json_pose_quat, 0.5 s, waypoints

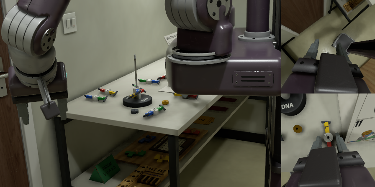R 205 -695 827, 59 -14 -80, -23 -97 0, 49. L 347 328 1098, 27 -54 -80, -89 -45 -1, 60. Base. Camera -21 986 1350, 24 -93 -29, -97 -24 -6
{"right": {"position": [0.205, -0.695, 0.827], "rotation": [0.035, 0.941, -0.112, 0.316], "gripper": 0.049}, "left": {"position": [0.347, 0.328, 1.098], "rotation": [0.165, 0.806, -0.499, 0.273], "gripper": 0.060}, "base": [0.000, 0.000, 0.000]}

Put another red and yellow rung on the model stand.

{"right": {"position": [0.209, -0.696, 0.820], "rotation": [0.036, 0.941, -0.116, 0.316]}}
